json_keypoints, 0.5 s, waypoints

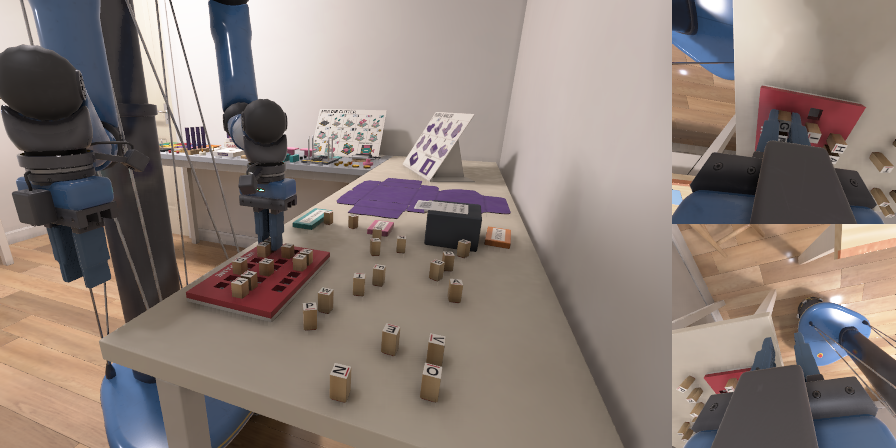R 309 -409 82, 0 0 -100, -100 -3 0, 30. L 402 -127 37, 0 0 -100, 100 4 0, 17. Base. Camera 752 -659 289, -35 88 -32, 93 38 2
{"right": {"points": [309.0, -409.1, 202.4, 333.8, -408.4, 82.4, 283.8, -409.9, 82.5]}, "left": {"points": [402.0, -127.0, 157.2, 420.8, -126.0, 37.2, 383.3, -127.4, 37.2]}, "base": [0.0, 0.0, 0.000]}

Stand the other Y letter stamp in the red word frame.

{"right": {"points": [309.6, -404.8, 202.1, 334.3, -404.0, 82.0, 284.4, -405.6, 82.1]}, "left": {"points": [402.0, -125.8, 172.9, 427.0, -124.6, 53.0, 377.1, -126.4, 52.9]}, "base": [0.1, -0.2, 0.000]}
